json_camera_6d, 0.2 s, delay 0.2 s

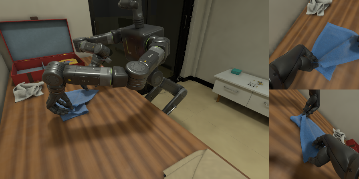R -260 -16 877, -1 86 51, -77 32 -55, 43, tips 14 17 124, 23 75 127, 3 75 126, -13 76 122, -29 78 110. L -316 87 698, 36 66 66, 93 -26 -25, 2, tips 15 -34 126, 21 -50 125, 4 -52 125, -12 -47 121, -27 -49 109. Base. Camera 471, 0 -86 -51
{"right": {"position": [-0.260, -0.016, 0.877], "rotation": [0.632, 0.395, -0.667, -0.775, 0.316, -0.547], "gripper": 0.043, "thumb": [0.014, 0.017, 0.124], "index": [0.023, 0.075, 0.127], "middle": [0.003, 0.075, 0.126], "ring": [-0.013, 0.076, 0.122], "little": [-0.029, 0.078, 0.110]}, "left": {"position": [-0.316, 0.087, 0.698], "rotation": [-0.003, -0.707, 0.708, 0.933, -0.257, -0.253], "gripper": 0.002, "thumb": [0.015, -0.034, 0.126], "index": [0.021, -0.050, 0.125], "middle": [0.004, -0.052, 0.125], "ring": [-0.012, -0.047, 0.121], "little": [-0.027, -0.049, 0.109]}, "base": [0.000, 0.000, 0.000]}

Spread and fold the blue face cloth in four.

{"right": {"position": [-0.258, -0.012, 0.879], "rotation": [0.620, 0.398, -0.676, -0.784, 0.309, -0.538], "gripper": 0.052, "thumb": [0.014, 0.012, 0.124], "index": [0.021, 0.080, 0.125], "middle": [0.004, 0.079, 0.125], "ring": [-0.012, 0.079, 0.121], "little": [-0.028, 0.082, 0.110]}, "left": {"position": [-0.316, 0.088, 0.698], "rotation": [-0.003, -0.707, 0.708, 0.933, -0.257, -0.253], "gripper": 0.000, "thumb": [0.016, -0.055, 0.119], "index": [0.020, -0.042, 0.122], "middle": [0.004, -0.049, 0.123], "ring": [-0.012, -0.048, 0.121], "little": [-0.027, -0.049, 0.109]}, "base": [0.000, 0.000, 0.000]}
